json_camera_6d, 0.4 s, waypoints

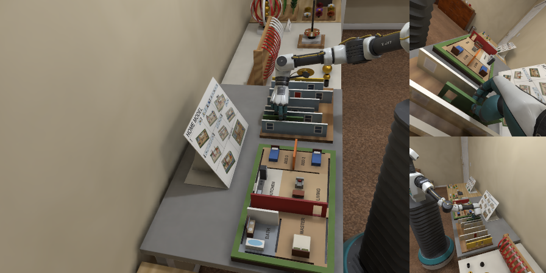R 355 -91 1638, 9 84 54, -27 54 -80, 3, tips 15 38 124, 23 56 124, 6 56 124, -10 43 56, -22 42 51. Base. Camera 1078, -12 -77 -62
{"arm": {"position": [0.355, -0.091, 1.638], "rotation": [0.958, 0.079, -0.274, -0.272, 0.540, -0.797], "gripper": 0.003, "thumb": [0.015, 0.038, 0.124], "index": [0.023, 0.056, 0.124], "middle": [0.006, 0.056, 0.124], "ring": [-0.010, 0.043, 0.056], "little": [-0.022, 0.042, 0.051]}, "base": [0.000, 0.000, 0.000]}

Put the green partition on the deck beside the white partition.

{"arm": {"position": [0.352, -0.141, 1.584], "rotation": [0.972, 0.042, -0.233, -0.218, 0.543, -0.811], "gripper": 0.000, "thumb": [0.017, 0.058, 0.116], "index": [0.021, 0.046, 0.120], "middle": [0.005, 0.047, 0.119], "ring": [-0.011, 0.042, 0.056], "little": [-0.021, 0.042, 0.051]}, "base": [0.000, 0.000, 0.000]}
